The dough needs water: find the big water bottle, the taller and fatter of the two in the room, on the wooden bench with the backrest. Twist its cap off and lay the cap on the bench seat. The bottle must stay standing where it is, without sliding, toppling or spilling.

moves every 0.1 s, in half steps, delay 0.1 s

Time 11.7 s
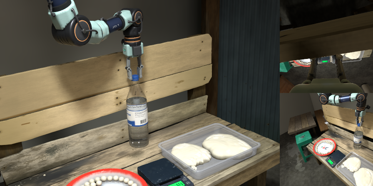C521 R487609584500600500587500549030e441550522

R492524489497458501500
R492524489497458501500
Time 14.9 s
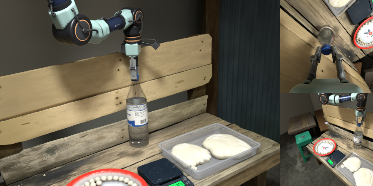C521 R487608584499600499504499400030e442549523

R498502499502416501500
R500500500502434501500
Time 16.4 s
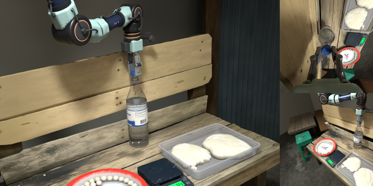C521 R486603584501600501560500420030e440550521

R461498421497516501500
R459534415499518502500
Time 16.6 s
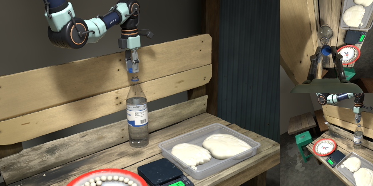C521 R483600577501600501556500417030e435553514

R464568424499518502500
R468588438500518500500
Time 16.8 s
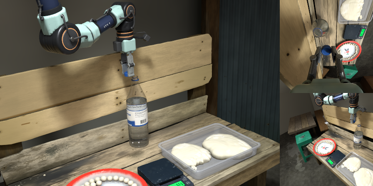C521 R479605568500600501550500414030e430554507

R476598450500518500500
R478602454500518500500
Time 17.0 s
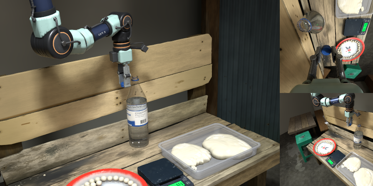C521 R476615562500600500545500410030e427555502

R480604459501518498500
R481606462501518498500
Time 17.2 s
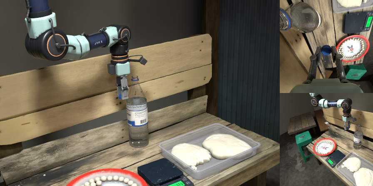C521 R474626558500600500539500408030e425555500

R482608464501516498500
R486606473501516498500
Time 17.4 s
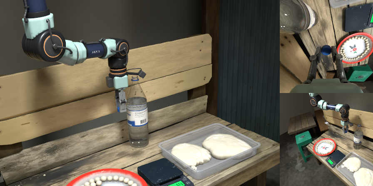C521 R472638554500600500533500405030e424555499

R488606479501512498500
R492608485501508498500
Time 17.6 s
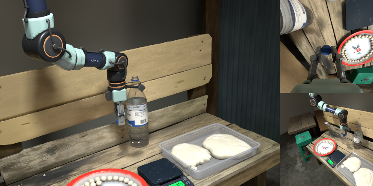C521 R470649551500600499527500404030e426555501

R496598489
R498584495
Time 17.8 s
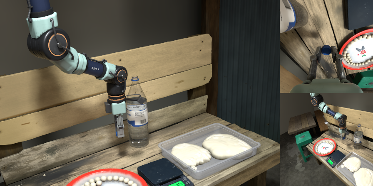C521 R469661549500600499525499403030e431554507

R499560497
R500534500
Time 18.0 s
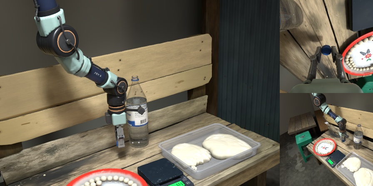C521 R469670549501600500525500403030e437553513

R500514500
R500504500
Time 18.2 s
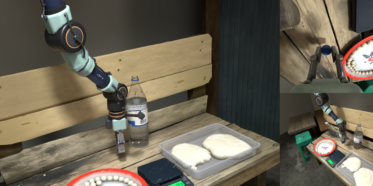C521 R469672549501600500525500403030e439552516

hold
hold
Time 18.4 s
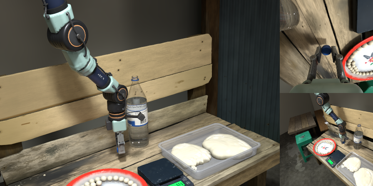C521 R469672549501600500525500403030e439552516

R500504500e502504501
R500518500e502518501
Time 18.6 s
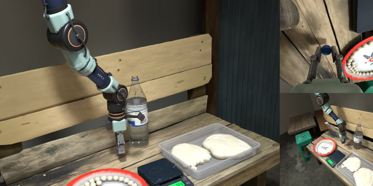C521 R469673549501600500525500403030e439552516

R500534500e503532504
R500546500e510536512
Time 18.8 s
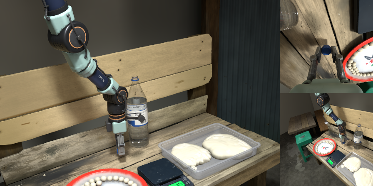C521 R469676549501600500525500403030e440555516

R500550500e516536517
R502544501e505538507
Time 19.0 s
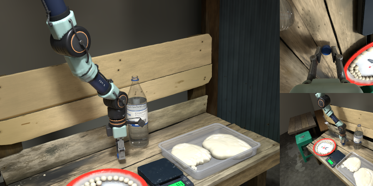C521 R469681549501600500525500403030e441559518

R500530500e483550480
R498514499e481532480
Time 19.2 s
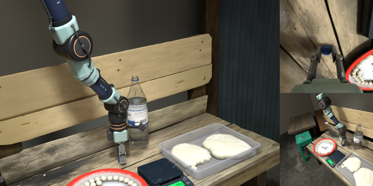C521 R469685549501600500525500403030e440564517

hold
hold
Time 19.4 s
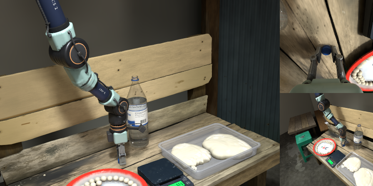C521 R469685549501600500525499403030e439565515

hold
hold
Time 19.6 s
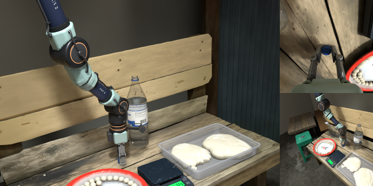C521 R469685549501600500525499403030e439565515

R500500500
hold
hold
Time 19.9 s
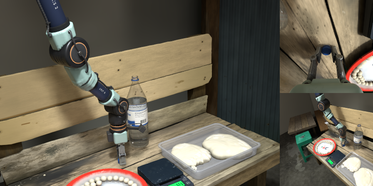C521 R469685549501600500525500403030e439565515

hold
hold
R500500500500500500522
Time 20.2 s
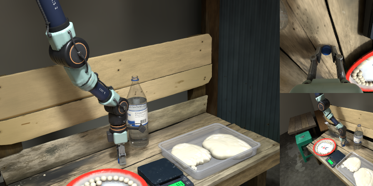C521 R469685549501600500525500403030e439565515

hold
hold
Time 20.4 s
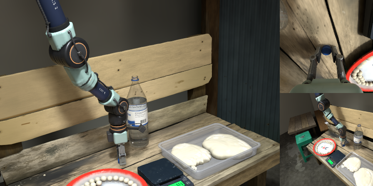C521 R469685549501600500525500403041e439565515

hold
hold
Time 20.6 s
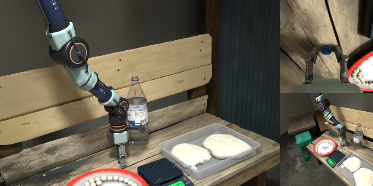C521 R469685549501600500525500403052e439565515

hold
R500496500
R500486500
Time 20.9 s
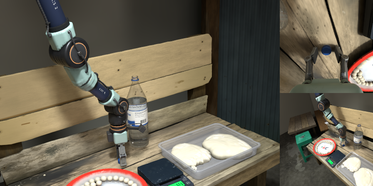C521 R469685549501600500525500403052e438565515

R498468499
R500444496
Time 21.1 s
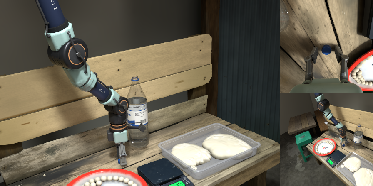C521 R469683549501600500525500403052e435566511

R503424490
R510416480
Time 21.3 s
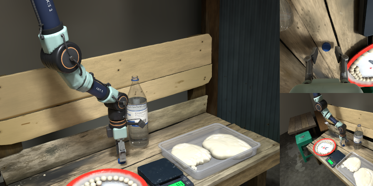C521 R469676548501600500525500403052e428568504

R516418468
R522424455
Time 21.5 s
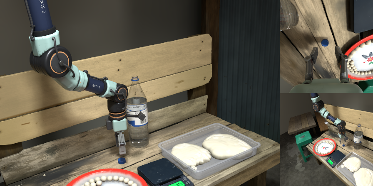C521 R470667546501600500525500403052e423568498

R524432447
R525438445
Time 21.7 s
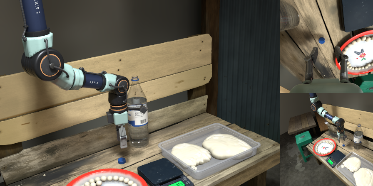C521 R473659541501600501525500403052e419568494

R522448451
R516462463
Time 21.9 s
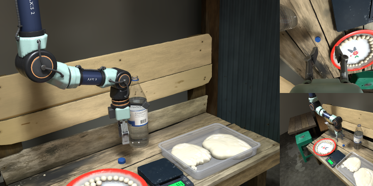C521 R475652535501600501525501403052e416568493

R511476477
hold
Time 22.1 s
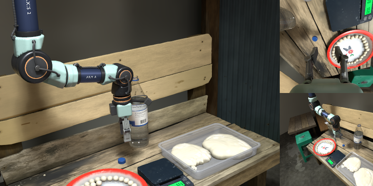C521 R477648531501600501525500403052e414568492

R502498496
hold
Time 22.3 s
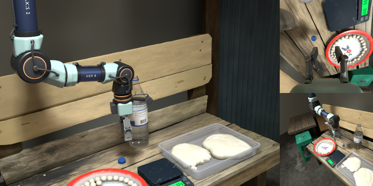C521 R477648531501600500525500403052e414568492

R500500500
hold
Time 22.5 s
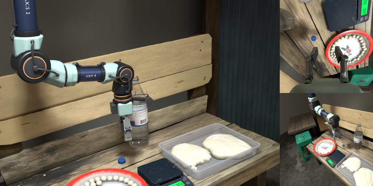C521 R477648531501600500525500403052e414568492

hold
hold
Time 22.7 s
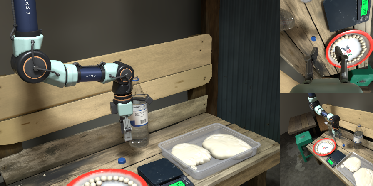C521 R477648531501600500525500403052e414568492

hold
hold
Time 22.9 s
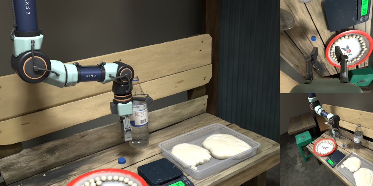C521 R477648531501600500525500403052e414568492

hold
hold
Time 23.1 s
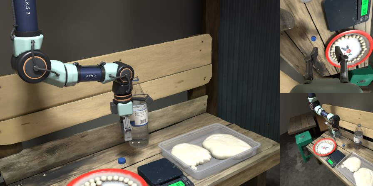C521 R477648531501600500525500403052e414568492

done
